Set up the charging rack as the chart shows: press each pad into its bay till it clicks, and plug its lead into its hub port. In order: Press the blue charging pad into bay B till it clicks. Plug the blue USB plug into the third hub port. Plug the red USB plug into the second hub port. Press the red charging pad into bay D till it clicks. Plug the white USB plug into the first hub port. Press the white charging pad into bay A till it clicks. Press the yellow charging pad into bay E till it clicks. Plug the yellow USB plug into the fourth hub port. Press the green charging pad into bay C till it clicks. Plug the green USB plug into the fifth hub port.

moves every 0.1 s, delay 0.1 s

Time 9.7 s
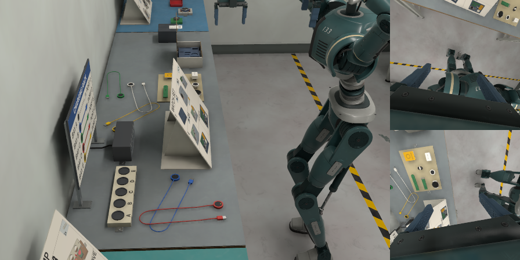C533 R539684740500600500599500514110e595641790 L597637634498598518494482598110e652621587

L493499504523486499500e509517485
L491497505525485497500e507520483
L489495505528483495500e507523482
L488492504531482493500e507526480
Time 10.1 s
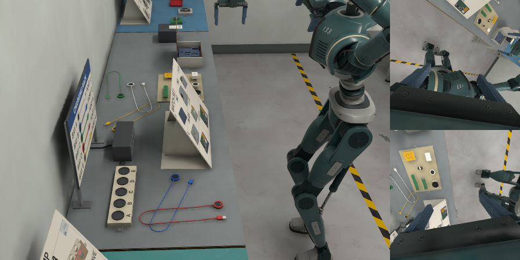C533 R540684740500600500599500514110e595641789 L593637636492587549473451583110e656628581

L486488503534483491500e505529480
L484484502536483488500e502531481
R499500500 L481481499539484484500e500534481
L478480496541485480500e497535482
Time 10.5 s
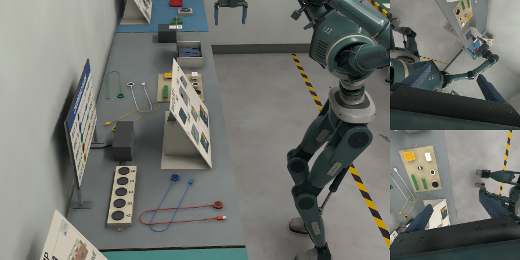C533 R540684740500600500599500514110e595641789 L587632637485554583446425539110e658641572

L475480492542487476500
L471481490542491473500
L466484488542494469500e483537487
L462489488542497465500e479538489
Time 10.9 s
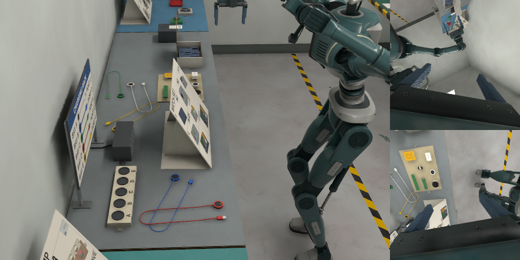C533 R539684740500600500599500514110e595641789 L576623634476501597419445481110e655656565

L458496490542501461500e476535492
L453504495540504458500e473530495
L450513503537507456500e469526498
L449523513535510453500e466523501
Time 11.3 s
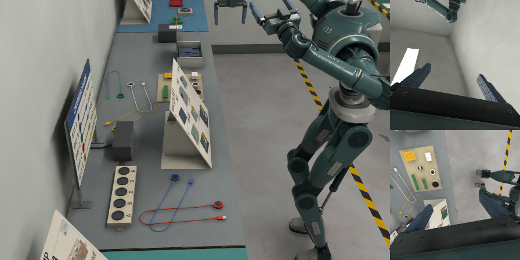C533 R539684740500600500599500514110e595640789 L557622630464460584407518468110e644671562

Re500500500 L451532525532512451500e464519504
L453542537528514449500e460514506
L455552549524514446500e457510510
L459565556520512443500
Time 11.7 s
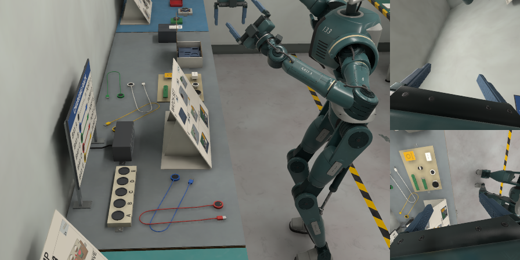C533 R539684740500600500599500514110e595641789 L536635641444457571447584510110e627680563

L468574559514509442500
L479579557507505444500
L490579548500502449500
L499579538495499452500e468492519
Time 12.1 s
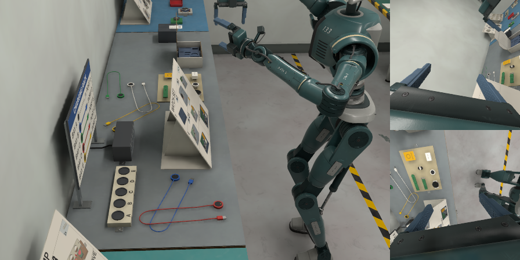C533 R539684740500600500599500514110e595640789 L521666667432496574530589533110e608682571

L507574526491496456500e472488518
Re500500500 L512567516488494461500e477487518
L517561508486494465500e479487518
L520554500484493468500e481487518
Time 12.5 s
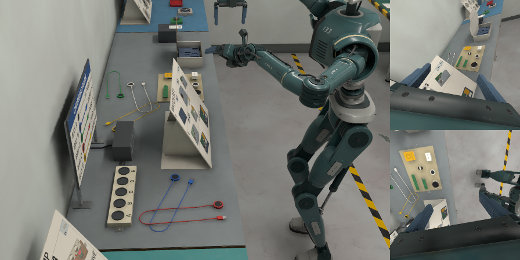C533 R539684740500600500599500514110e595641789 L524700680444548567580554528110e595678579

L524547495483492471500e483485518
L525540490482491474500e485485517
L525533486482491477500e487486516
L524526484483492480500e489487515
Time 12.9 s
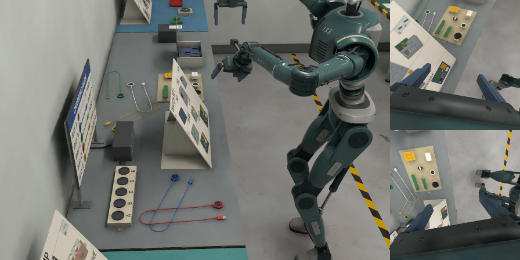C533 R539684740500600500599500514110e595641789 L534721678467583545593521529110e588672587

L521520483484493483500e491487514
L519515483484494486500e492488513
L517510484485494489500e493489512
L515507485488494491500e495491510
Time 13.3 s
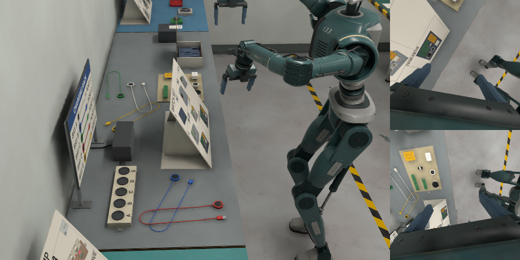C533 R539684740500600500599500514110e595641789 L544730670487597520593505537110e584666593

L512504488490495492500e496493508
L509503490492497494500e497494507
L506501493494498496500
L504500496
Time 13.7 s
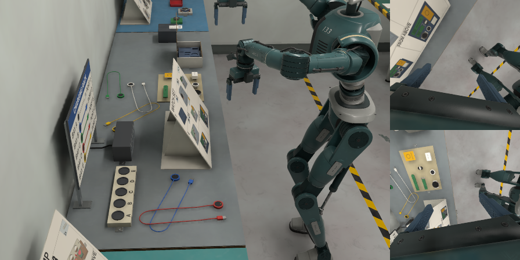C533 R539684740500600500599500514110e595641789 L549732665498600503590500543110e582663596

hold
L500501500499500500500
hold
hold
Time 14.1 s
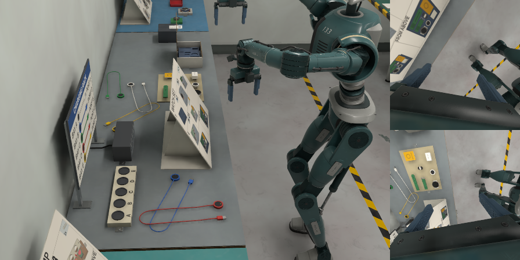C533 R539684740500600500599500514110e595641789 L550733664500600500590500544110e582662597

R501500500500500500460 L500500500501500500460
R501500500500500500460 L500499499501500500460
R500500500500501500460 L500499499501500500460
R500500500500500500460 L500500500500500500460
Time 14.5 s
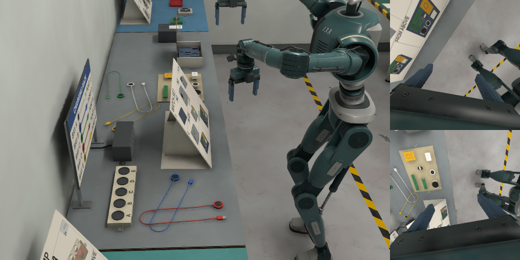C533 R540684740500600500599500514098e595641789 L550733664500600500590500544097e582662597

R500500500500500500460 L500500501500500500460
R500500500500500500460
R500500500500500500460 L500500500
R500500500500500500466
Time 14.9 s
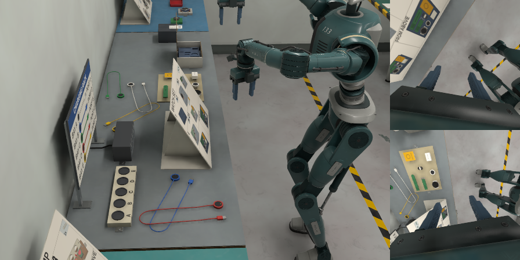C533 R539684740500600500599500514062e595641789 L550732664500600501590500544061e582662597

hold
hold
hold
hold
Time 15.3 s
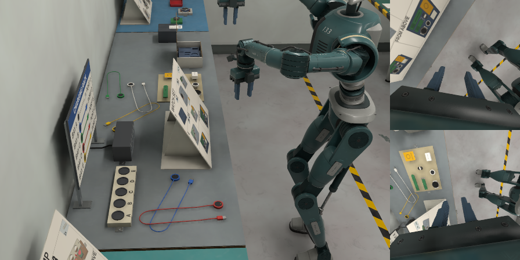C533 R539684740500600500599500514028e595641789 L550732664500600501590500544048e582662597

B500501500
B500503499
B501506497
B501509496
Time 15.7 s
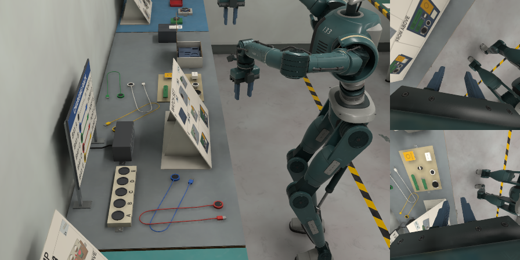C533 R540684739500600500599500514028e595641789 L550732663500600501590500544048e582662596

B501511496
B501513495
R500500500 B502515494
B502517493
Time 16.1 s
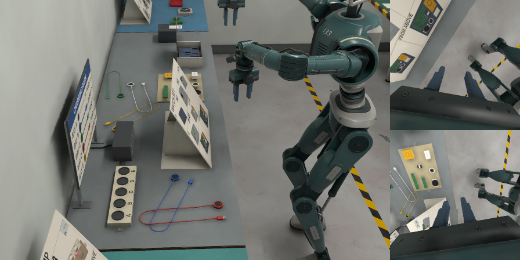C533 R539684736500600500599500512028e596641785 L549732660500600501590500543048e580662593

B502519492
B502521491
L500500500 B502523490
B503525489
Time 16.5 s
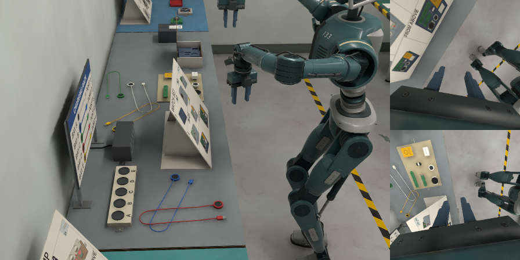C533 R539684730500600500600500510028e597641779 L546732654500600501591500540048e576662586

B503527489
B503529488
B503530487
B503532487
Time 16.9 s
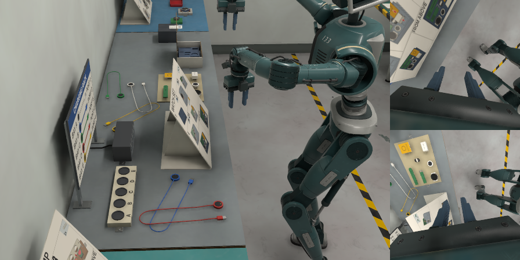C533 R538684722500600500600500506028e598641769 L543732646500600501593500537048e570662578

B504533487
B504535486
B504536485
B504537484
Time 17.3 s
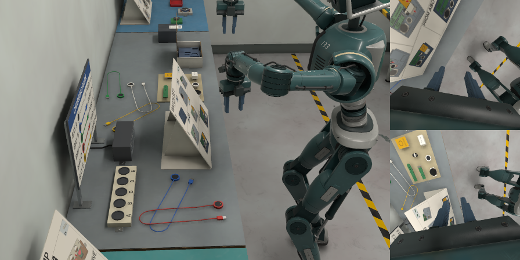C533 R536684713500600500600500502028e598641757 L538732636500600501594500533048e563662567

B504537484
B504538484
B504539484
B505539484
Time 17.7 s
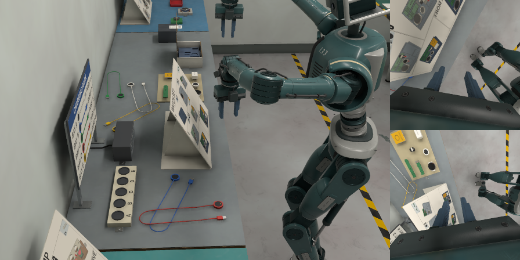C533 R535684703500600500600500497028e598641744 L532732626500600501596500528048e553662556

B505539484
B504539484
B504539484
B504539484
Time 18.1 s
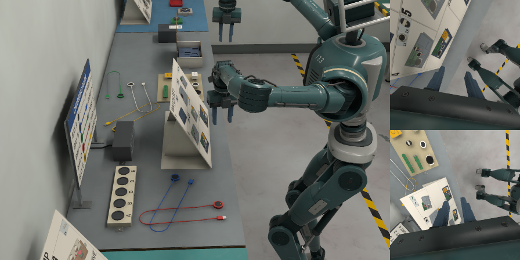C533 R532684691500600500600500492028e597641730 L525733615500600501597500524048e543662544

B504539483
B504539484
B505538484
B505537485
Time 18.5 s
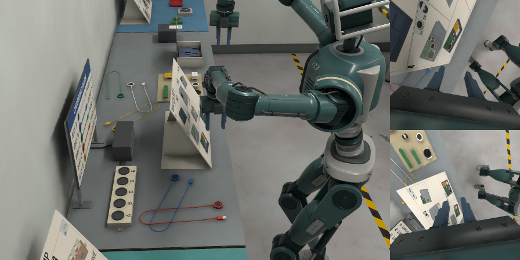C533 R529684681500600500599500487028e596641715 L519732605500600501598500519048e533662533

B504536485
B503536485
B503534486
B504533486
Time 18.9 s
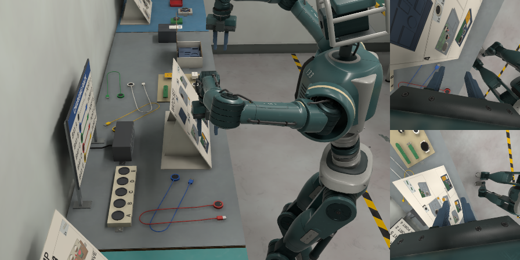C533 R525684671500600500598500482028e594641702 L512732596500600501599500514048e522662523

B504532487
B503530487
B503529488
B503527489
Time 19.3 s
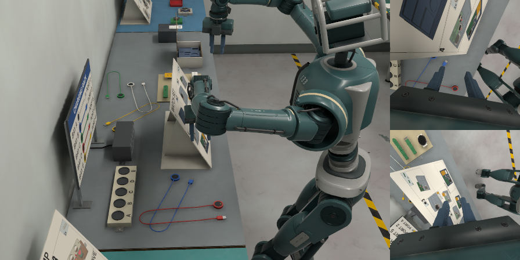C533 R522684663500600500598500478028e592641691 L505733588500600501599500510048e513662515

B503525490
B502523490
B502521491
B502519492
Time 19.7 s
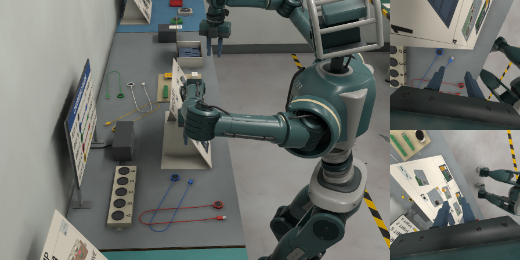C533 R519684657500600500597500475028e590641682 L500733582500600501600500507048e505662509

B502517493
B502515494
B501513495
B501510496
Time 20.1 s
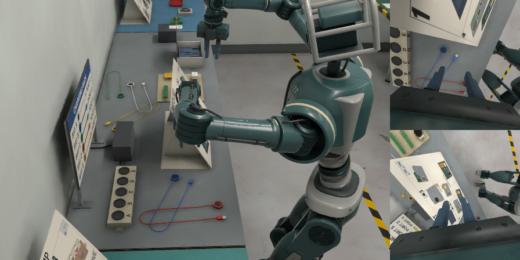C533 R517684652500600500596500473028e588641676 L496732578500600501600500505048e499662505

B501508497
B501506497
hold
hold
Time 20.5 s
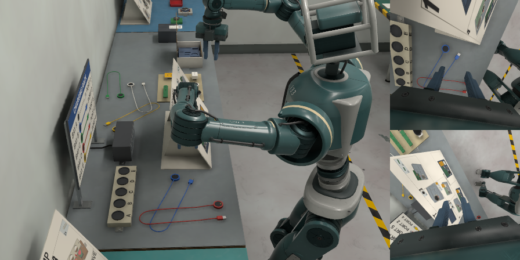C533 R516684650500600500596500472028e587641673 L494733577500600501600500504048e497662503

hold
R499511497 L488512498
R497519494 L477524496499500500500
R497515496 L475527495
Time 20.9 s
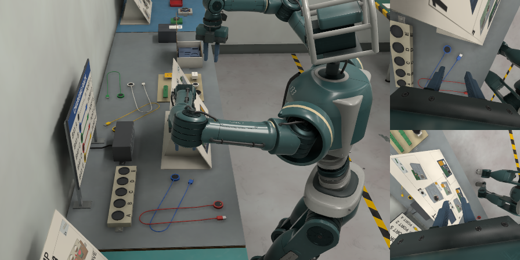C533 R516687650500600500596500472028e587641673 L491736576500600500600500504048e496664503

L478522496
L487512498
hold
hold
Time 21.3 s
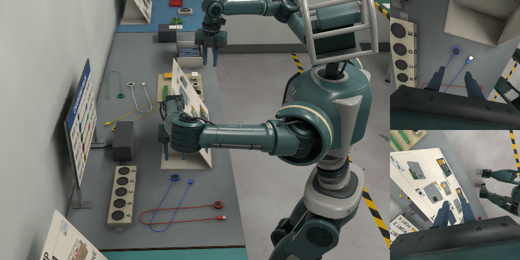C533 R515689649500600500596500472028e586643674 L484744575500600500600500504048e495669503

hold
L500500500
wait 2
L500516505504500500500
L499533511507500500500e498516502
L498542513509500500500e498519503
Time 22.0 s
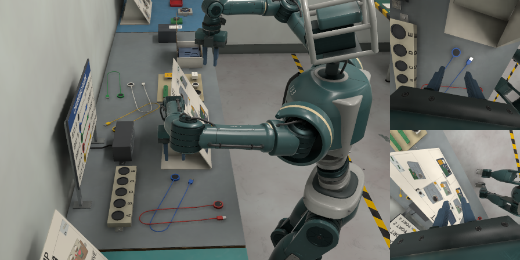C533 R515689649500600500596500472028e586643674 L484746576500600502600500504048e495670503

L497544514509500501500
L499542511506500501500
L499534507
L499523504
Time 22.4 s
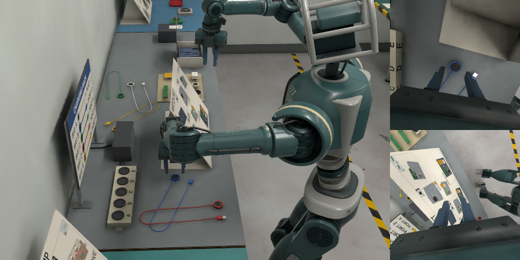C533 R515689649500600500596500472028e586643674 L483765581500599513600500504048e494680506

L500514502
L500510501
L500509501
L500510501
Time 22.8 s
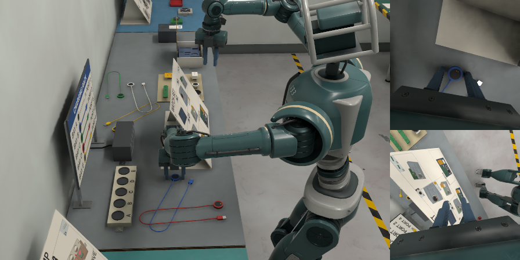C533 R515689649500600500596500472028e586643674 L483772582499599514600500504048e494684508

hold
hold
hold
L500504501
L500498501501500500460
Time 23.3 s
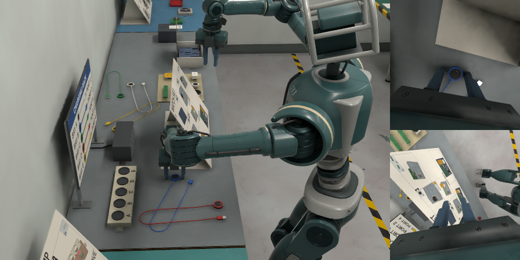C533 R516689649500600500596500472028e586643674 L483772582499599513600500504048e494684508

L500497501501500500460
L501497500501500500460
L501498500500500500466
L499497498
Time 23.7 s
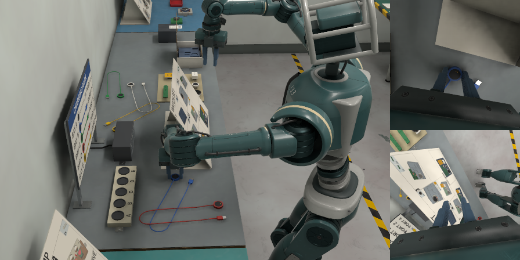C533 R515689649500600500596500472028e586643674 L483771583500599514600500504032e494684508

L496486490
L493474480500498500500e502482478
R500500499 L486471473500486500500
L479475471500473500500
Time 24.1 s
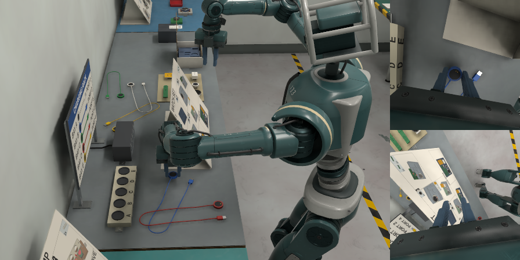C533 R515689649500600500596500472028e586643674 L480763577499599514600500508032e495680503

L474483475500463500500
L472490478500457499500
L472494480500454500500e502495494
L472495480500453500500e501495497
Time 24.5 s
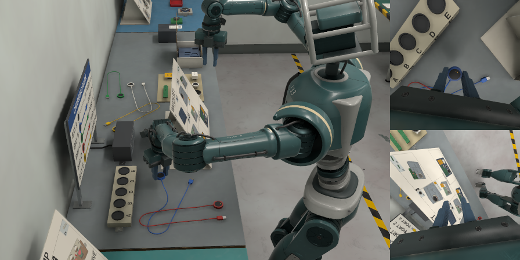C533 R515689649500600500596500472028e586643674 L469756566492599511578499562032e497676493

L473495480500454500500e500496500
L472495479500453500500e500497500
L473495480500453500500e499499503
L474495481500454500500e499499504
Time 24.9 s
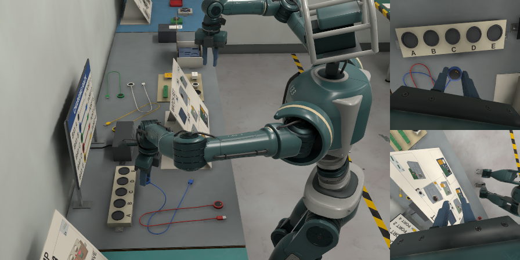C533 R515689649500600500596500472028e586643674 L457754556486599503518500598032e497674492

L474496480500455500500e498498507
L474498480500456500500
L475506482500464500500
L477514485500476500500
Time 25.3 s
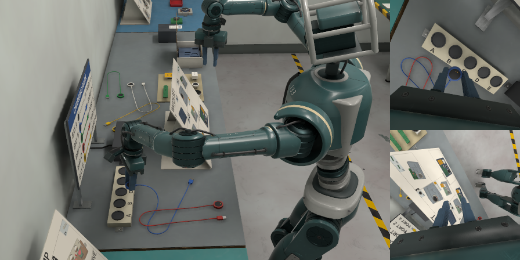C533 R515689649500600500596500472028e586643674 L445753548488599494452500588032e496674495

L480520489500488500500
L484521493
L491514497
L497504499500500501500
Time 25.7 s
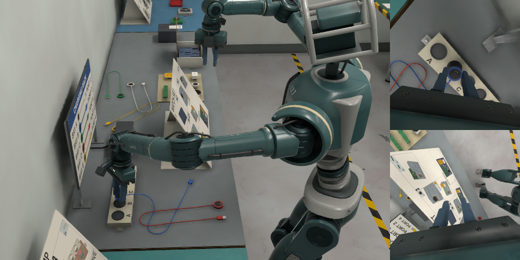C533 R515689649500600500596500472028e586643674 L437761543489599492439500579032e495680500

hold
hold
hold
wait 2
L500505499
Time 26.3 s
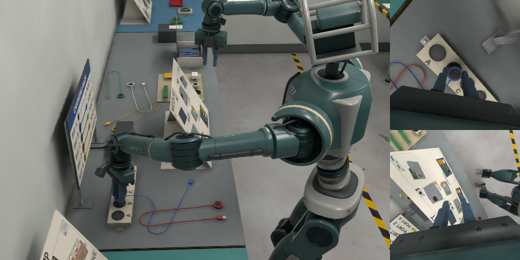C533 R515689649500600500596500472028e586643674 L437761543489599492439500579032e495681500

L500509497
L500509498
L500506499
L500505500
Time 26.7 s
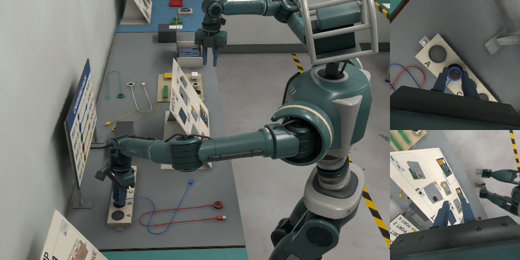C533 R515689649500600500596500472028e586643674 L437764543489599492439500579032e495682500

L500505500
L500504501
hold
hold
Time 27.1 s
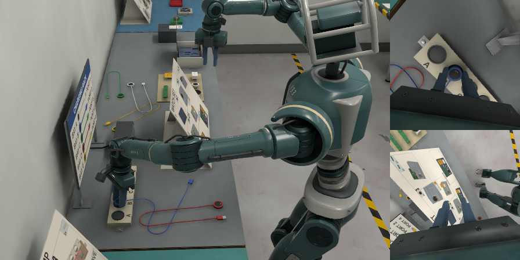C533 R515689649500600500596500472028e586643674 L437766543489599491439500579032e495683501

L500503500500500500511
hold
hold
hold
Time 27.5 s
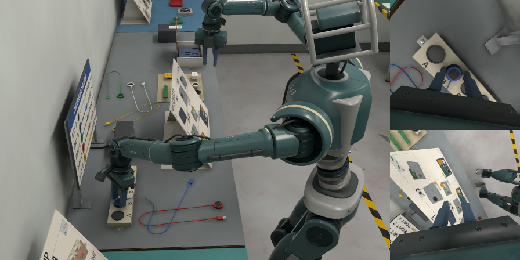C533 R515689649500600500596500472028e586643674 L436766543488599492439500579043e495683501

L502503499501500499500
L502500499503500496500
L502496499504500493500
L501493500505500492500
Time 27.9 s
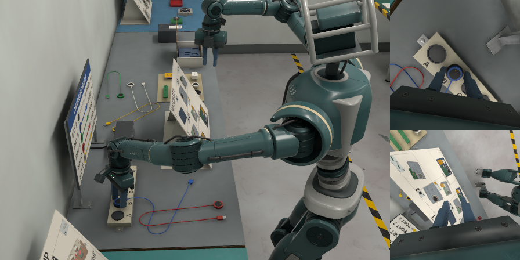C533 R515689649500600500596500472028e586643674 L437765543492600494439500579043e495683501

L501493500505500493500
hold
L500499500501500499500
hold
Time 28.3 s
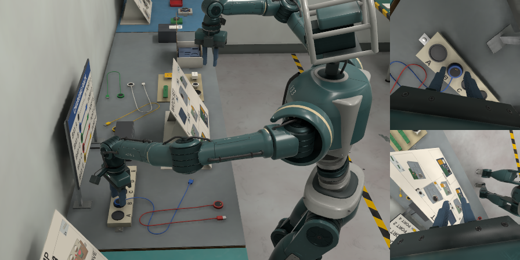C533 R515689649500600500596500472028e586643674 L437763543500600500439500579043e495684501

L500500500500500500469
hold
hold
hold
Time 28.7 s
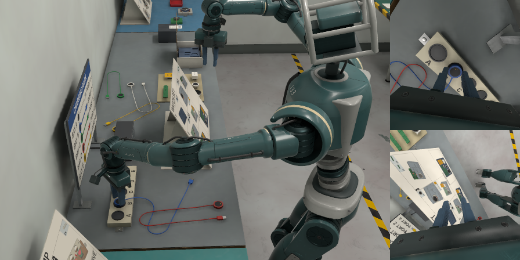C533 R515689649500600500596500472028e586643674 L437763543500600500439500579028e495684501

hold
hold
L500502500
L500507500
